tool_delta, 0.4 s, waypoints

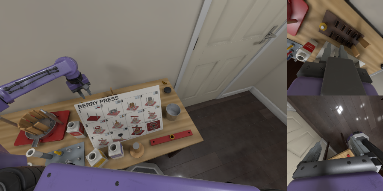R 706 368 260, 0 100 0, -15 0 -99, 94. L -335 543 397, 0 100 -1, 76 1 64, 28. Base. Head 6 54. Camera 722, 0 81 58, 100 0 0

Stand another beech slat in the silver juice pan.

R500500500500500500500 L440628544499501539500 B500500500
